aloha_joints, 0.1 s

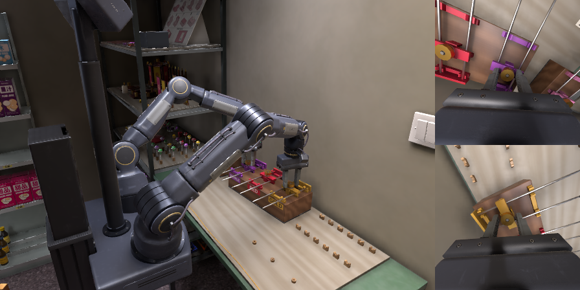R joints -8 56 8 60 -27 72 -54, 614 -116 938, 0 0 -100, -97 24 0, 38. L joints -3 52 14 68 -32 70 47, 590 135 936, -1 0 -100, -37 93 0, 38. Torso joints 517. Base. Camera -138 -882 1522, 45 81 -37, 87 -50 -2
[-0.048, 0.899, 0.238, 1.180, -0.561, 1.215, 0.827, 0.34, -0.138, 0.971, 0.131, 1.038, -0.476, 1.249, -0.938, 0.34, 0.517, 0.000, 0.000, 0.000]

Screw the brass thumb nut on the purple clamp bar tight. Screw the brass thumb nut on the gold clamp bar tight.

[-0.103, 0.890, 0.134, 1.182, -0.477, 1.188, 1.253, 0.34, -0.094, 0.979, 0.226, 1.037, -0.554, 1.271, -1.407, 0.34, 0.517, 0.000, 0.000, 0.000]
